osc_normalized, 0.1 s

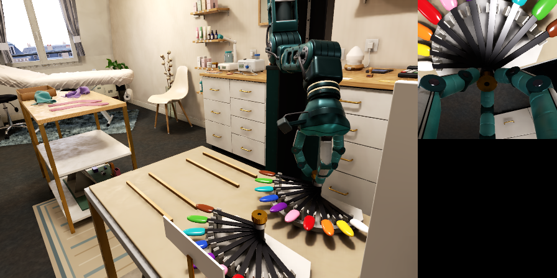R 409 266 93, 0 0 -100, -87 -49 0, 22, tips 0 -20 153, 17 10 153, -17 10 153. Base. Camera 942 424 377, -71 -61 -35, -63 77 -6

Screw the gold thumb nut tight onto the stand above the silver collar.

[-0.002, 0.000, -0.002, 0.001, 0.007, -0.261, 0.92, 0.000, 0.027, -0.006, -0.013, -0.008, -0.011, 0.020, -0.013, -0.019, 0.000, 0.000, 0.000]
